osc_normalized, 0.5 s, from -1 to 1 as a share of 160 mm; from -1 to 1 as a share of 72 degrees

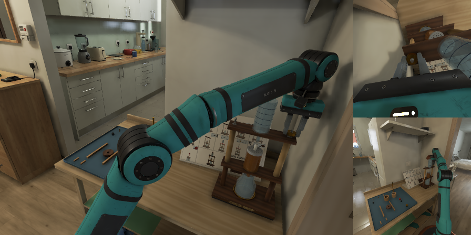R 349 -740 361, 0 0 -100, 42 91 0, 27. Base. Camera -217 -338 676, 90 -1 -44, 1 -100 4

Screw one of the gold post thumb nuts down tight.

[0.002, 0.007, -0.001, 0.000, 0.000, -0.002, 0.31, 0.000, 0.000, 0.000]
